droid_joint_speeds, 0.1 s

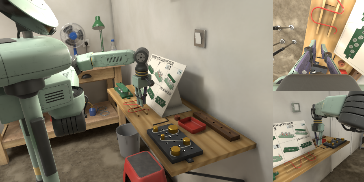R joints -72 109 77 114 71 96 46, 639 101 99, 0 8 -100, 100 -1 0, 14. Torso joints 569. Base. Camera 32 -711 536, 54 77 -35, 80 -60 -6

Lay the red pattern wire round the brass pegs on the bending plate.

[-0.12, 0.05, 0.21, -0.54, 0.03, 0.03, -0.52, 0.88, 0.000, 0.000, 0.000, 0.00]
